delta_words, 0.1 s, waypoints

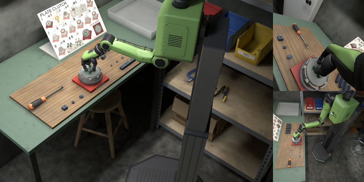R -207 1342 1582, 1 100 4, -98 0 22, 10, tips 14 30 125, 16 65 125, 7 45 75, -10 41 67. Base. Camera 2317, 3 69 73, 100 -4 0

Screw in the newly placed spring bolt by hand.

R away 1 close 9t487507500i513493500m500500499r500500499
